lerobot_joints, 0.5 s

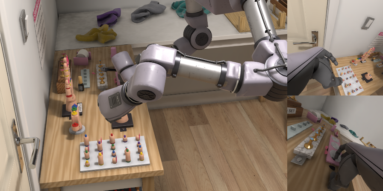R joints -14 -2 86 -45 -93 120, 254 -386 4, -3 -17 -98, -40 -90 17, 25, tips 15 18 108, 23 74 110, 5 43 74, -11 40 66, -27 37 59. L joints 3 58 114 95 -67 23, 441 312 310, -29 -67 -69, -96 25 16, 24, tips 15 -20 125, 23 -73 125, 5 -43 74, -11 -40 66, -27 -38 59. Torso joints 617. Base. Camera 675 1431 949, -24 -85 -47, -96 29 -5
{"right_j1.pos": -13.6, "right_j2.pos": -2.4, "right_j3.pos": 86.4, "right_j4.pos": -45.3, "right_j5.pos": -93.0, "right_j6.pos": 120.5, "right_grip.pos": 26, "right_thumb_x.pos": 15.3, "right_thumb_y.pos": 18.4, "right_thumb_z.pos": 108.2, "right_index_x.pos": 23.4, "right_index_y.pos": 73.8, "right_index_z.pos": 109.9, "right_middle_x.pos": 5.0, "right_middle_y.pos": 43.4, "right_middle_z.pos": 74.2, "right_ring_x.pos": -11.3, "right_ring_y.pos": 40.3, "right_ring_z.pos": 65.6, "right_little_x.pos": -27.0, "right_little_y.pos": 37.5, "right_little_z.pos": 59.5, "left_j1.pos": 2.6, "left_j2.pos": 58.2, "left_j3.pos": 113.8, "left_j4.pos": 95.3, "left_j5.pos": -67.4, "left_j6.pos": 23.0, "left_grip.pos": 25, "left_thumb_x.pos": 14.8, "left_thumb_y.pos": -19.6, "left_thumb_z.pos": 124.8, "left_index_x.pos": 22.8, "left_index_y.pos": -72.7, "left_index_z.pos": 125.2, "left_middle_x.pos": 5.0, "left_middle_y.pos": -43.4, "left_middle_z.pos": 74.4, "left_ring_x.pos": -11.3, "left_ring_y.pos": -40.4, "left_ring_z.pos": 66.0, "left_little_x.pos": -27.1, "left_little_y.pos": -38.0, "left_little_z.pos": 59.5, "t1.pos": 616.6, "forward.pos": 0.0, "left.pos": 0.0, "turn_left.pos": 0.0}

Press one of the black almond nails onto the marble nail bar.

{"right_j1.pos": -14.3, "right_j2.pos": -0.5, "right_j3.pos": 86.7, "right_j4.pos": -43.3, "right_j5.pos": -92.7, "right_j6.pos": 120.6, "right_grip.pos": 26, "right_thumb_x.pos": 15.4, "right_thumb_y.pos": 18.0, "right_thumb_z.pos": 108.5, "right_index_x.pos": 23.8, "right_index_y.pos": 73.9, "right_index_z.pos": 109.9, "right_middle_x.pos": 5.0, "right_middle_y.pos": 43.2, "right_middle_z.pos": 74.6, "right_ring_x.pos": -11.5, "right_ring_y.pos": 40.3, "right_ring_z.pos": 65.7, "right_little_x.pos": -27.3, "right_little_y.pos": 37.3, "right_little_z.pos": 59.0, "left_j1.pos": 2.6, "left_j2.pos": 58.2, "left_j3.pos": 113.9, "left_j4.pos": 95.3, "left_j5.pos": -67.4, "left_j6.pos": 23.0, "left_grip.pos": 24, "left_thumb_x.pos": 14.5, "left_thumb_y.pos": -19.4, "left_thumb_z.pos": 124.4, "left_index_x.pos": 22.6, "left_index_y.pos": -72.7, "left_index_z.pos": 125.2, "left_middle_x.pos": 5.0, "left_middle_y.pos": -43.4, "left_middle_z.pos": 73.8, "left_ring_x.pos": -11.3, "left_ring_y.pos": -40.2, "left_ring_z.pos": 65.6, "left_little_x.pos": -26.9, "left_little_y.pos": -38.0, "left_little_z.pos": 59.5, "t1.pos": 616.5, "forward.pos": 0.1, "left.pos": 0.0, "turn_left.pos": 0.0}
